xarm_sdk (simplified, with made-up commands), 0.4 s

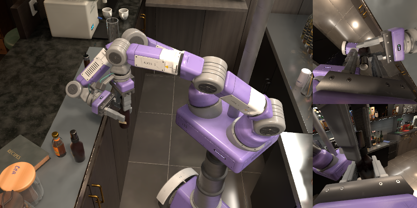R 417 -195 103, -40 90 -14, 91 41 0, 42. L 419 -201 154, 0 0 -100, -7 -100 0, 42. Camera 842 473 890, -48 -55 -68, -77 64 2
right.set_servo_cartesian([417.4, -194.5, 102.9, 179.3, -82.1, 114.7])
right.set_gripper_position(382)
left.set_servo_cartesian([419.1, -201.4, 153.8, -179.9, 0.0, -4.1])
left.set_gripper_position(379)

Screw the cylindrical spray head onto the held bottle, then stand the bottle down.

right.set_servo_cartesian([417.5, -194.4, 103.1, 179.4, -82.1, 114.6])
right.set_gripper_position(293)
left.set_servo_cartesian([419.5, -200.8, 157.2, -179.9, 0.0, -4.3])
